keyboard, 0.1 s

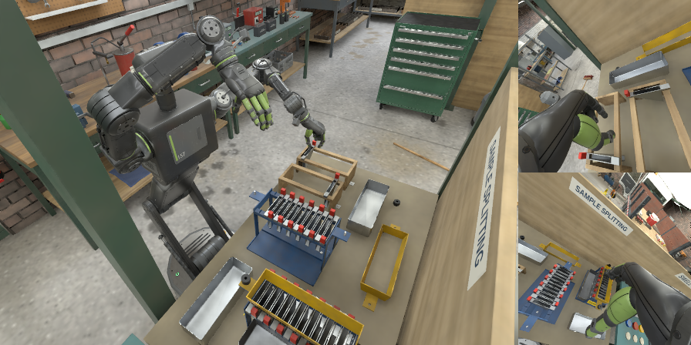R -38 399 681, 0 100 0, 77 0 -64, 96, tips 15 -12 123, 21 106 124, 4 106 125, -13 107 122, -28 104 102. L 216 784 1052, 0 100 0, -99 0 15, 15, tips 15 -26 125, 15 -68 126, 6 -43 74, -10 -40 66, -22 -39 59. Base. Camera 1024, -3 67 75, 100 5 0

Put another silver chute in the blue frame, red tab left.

L> d4 f2 w18 q6
